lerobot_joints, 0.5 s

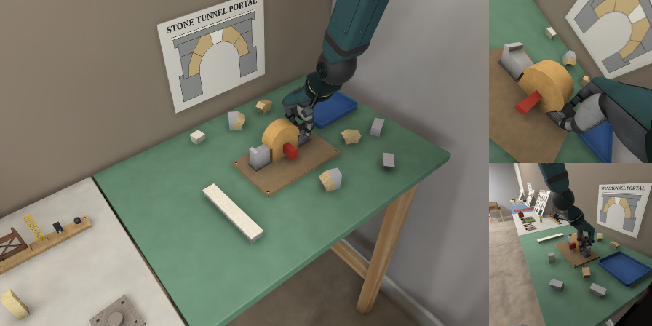R joints 47 66 97 -15 -15, 446 -403 49, -16 -5 -99, 81 -57 -10, 11, tips 15 28 125, 15 64 125, 6 44 69. Torso joints 869. Base. Camera 360 356 655, 22 -69 -69, -97 -25 -5
{"j1.pos": 46.9, "j2.pos": 66.1, "j3.pos": 96.8, "j4.pos": -14.8, "j5.pos": -14.6, "grip.pos": 11, "thumb_x.pos": 15.0, "thumb_y.pos": 28.1, "thumb_z.pos": 124.7, "index_x.pos": 15.1, "index_y.pos": 63.7, "index_z.pos": 125.4, "middle_x.pos": 6.3, "middle_y.pos": 43.9, "middle_z.pos": 68.7, "t1.pos": 868.8, "forward.pos": 0.0, "left.pos": 0.0, "turn_left.pos": 0.0}

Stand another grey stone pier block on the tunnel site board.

{"j1.pos": 46.6, "j2.pos": 66.7, "j3.pos": 96.3, "j4.pos": -14.8, "j5.pos": -14.3, "grip.pos": 0, "thumb_x.pos": 16.1, "thumb_y.pos": 32.1, "thumb_z.pos": 124.0, "index_x.pos": 15.2, "index_y.pos": 59.0, "index_z.pos": 124.3, "middle_x.pos": 6.2, "middle_y.pos": 43.8, "middle_z.pos": 68.5, "t1.pos": 868.8, "forward.pos": 0.3, "left.pos": 0.0, "turn_left.pos": 0.0}
